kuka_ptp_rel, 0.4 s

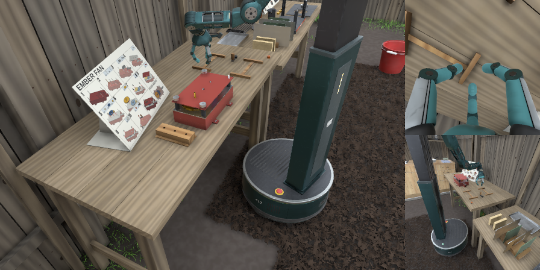R joints -41 29 61 -42 -105 -73, 452 212 887, 3 -8 -100, -31 95 -8, 45, tips 0 -31 152, 27 15 153, -27 16 152. Torso joints 797. Base. Camera -592 1151 1543, 59 -50 -64, -68 -73 -6

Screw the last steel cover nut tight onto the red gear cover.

PTP_REL {A1 0.04, A2 2.68, A3 -13.73, A4 1.42, A5 8.31, A6 7.44}
GRIP(45.3)
